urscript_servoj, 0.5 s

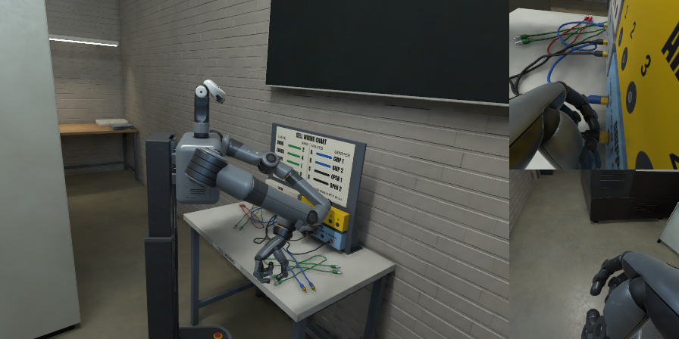R joints 96 113 -122 119 -101 95 31, 291 -491 225, 19 -48 -86, -98 -4 -20, 8, tips 17 29 108, 25 63 109, 6 44 75, -13 40 67. L joints 78 12 -116 33 -92 83 18, 618 169 46, 51 34 -79, 75 -62 22, 0, tips 12 -35 109, 25 -55 111, 6 -45 63, -14 -43 57. Torso joints 744. Base. Camera 112 -1295 807, 12 95 -27, 99 -11 6
servoj([1.6827, 1.9743, -2.1332, 2.0716, -1.7569, 1.6610, 0.5452]) # right
rq_move(233) # right
set_thumb([0.017, 0.029, 0.108]) # right
set_index([0.025, 0.063, 0.109]) # right
set_middle([0.006, 0.044, 0.075]) # right
set_ring([-0.013, 0.040, 0.067]) # right
servoj([1.3558, 0.2038, -2.0287, 0.5720, -1.5986, 1.4515, 0.3208]) # left
rq_move(255) # left
set_thumb([0.012, -0.035, 0.109]) # left
set_index([0.025, -0.055, 0.111]) # left
set_middle([0.006, -0.045, 0.063]) # left
set_ring([-0.014, -0.043, 0.057]) # left
set_torso([0.744])
set_base([0.000, 0.000, 0.0000])

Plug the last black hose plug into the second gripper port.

servoj([1.6828, 1.9735, -2.1332, 2.0714, -1.7565, 1.6612, 0.5458]) # right
rq_move(231) # right
set_thumb([0.017, 0.028, 0.108]) # right
set_index([0.026, 0.063, 0.109]) # right
set_middle([0.006, 0.044, 0.074]) # right
servoj([1.3583, 0.2047, -2.0289, 0.5797, -1.5987, 1.4529, 0.3272]) # left
rq_move(231) # left
set_thumb([0.018, -0.028, 0.107]) # left
set_index([0.026, -0.065, 0.108]) # left
set_middle([0.006, -0.043, 0.075]) # left
set_ring([-0.013, -0.041, 0.067]) # left
set_base([0.000, 0.000, 0.0007])
